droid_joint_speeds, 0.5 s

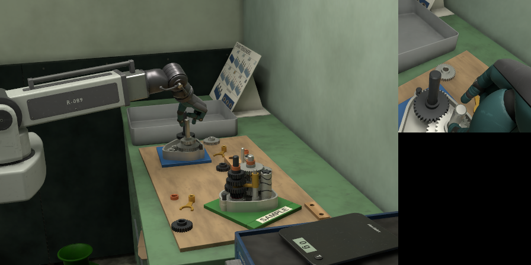R joints -12 93 43 27 -64 -10, 616 230 145, -20 32 -93, 91 41 -6, 13, tips 15 25 121, 16 73 123, 6 33 77, -8 29 70, -17 31 61. Torso joints 680. Base. Camera 305 -1557 695, 18 93 -31, 98 -20 -4

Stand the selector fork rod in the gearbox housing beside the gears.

[0.00, 0.10, 0.005, -0.02, -0.09, 0.05, 0.74, 0.000, -0.004, 0.000, 0.000, 0.005, 0.000, 0.000, 0.001, 0.004, 0.001, 0.001, 0.002, -0.002, 0.000, 0.003, 0.000, 0.000, 0.000, 0.000]
